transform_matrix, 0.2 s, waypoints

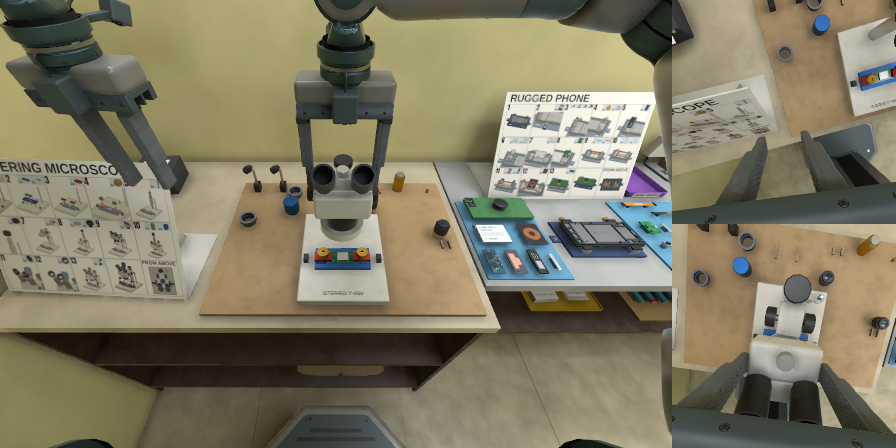R 503 -10 271, 0 0 -100, 0 -100 0, 100. L 467 297 300, 0 0 -100, -13 -99 0, 48. Base. Head 0 48. Camera 135 2 561, 67 0 -74, 0 -100 0
right matrix: 1.000 -0.002 -0.001 0.503 -0.002 -1.000 0.000 -0.010 -0.001 0.000 -1.000 0.271; gripper: 0.100
left matrix: 0.991 -0.132 -0.001 0.467 -0.132 -0.991 -0.001 0.297 -0.001 0.001 -1.000 0.300; gripper: 0.048
base: 0.000 0.000 0.000
head: 0.001 0.835

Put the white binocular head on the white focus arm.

right matrix: 1.000 -0.002 -0.003 0.502 -0.002 -1.000 -0.002 -0.012 -0.003 0.002 -1.000 0.266; gripper: 0.084
head: -0.002 0.834
